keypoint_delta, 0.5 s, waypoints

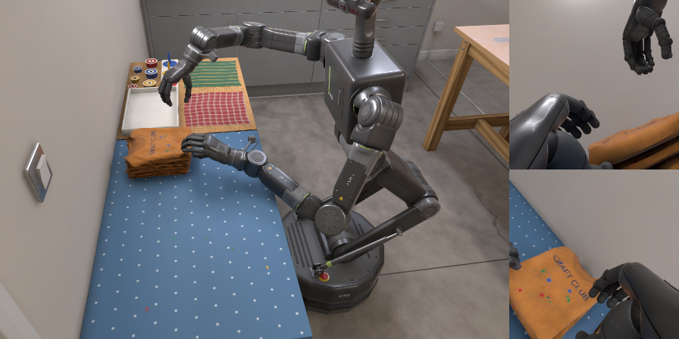R -251 722 1175, -7 99 -15, -82 -14 -55, 46, tips 15 16 124, 21 77 125, 4 77 125, -13 78 122, -28 80 109. L -195 816 1027, -88 42 24, 44 90 5, 47, tips 15 -15 124, 21 -77 125, 4 -77 125, -13 -78 121, -28 -79 110. Base. Camera 1714, 1 66 75, 100 -2 0

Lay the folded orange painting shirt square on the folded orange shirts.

R500500500504501502496499498t500500500r500500500l500500500 L519484491509509499505521502t500500500i500500500m500500500r500500500l500500500 B500500500
